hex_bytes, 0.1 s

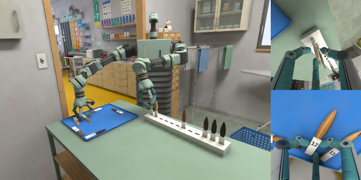R -362 483 993, -1 100 1, -76 0 -65, 30, tips 0 -26 132, 17 10 132, -21 12 132. L 81 375 940, 26 94 -23, 74 -4 67, 32, tips 0 25 147, 21 -12 147, -21 -12 147. Base. Camera 487, -1 29 96, 100 3 0

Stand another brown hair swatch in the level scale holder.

7FF8007EA800800800E9A8008197F37E87F67E58247E87E67D081178081983B780C44800800800800800800800800800800800800
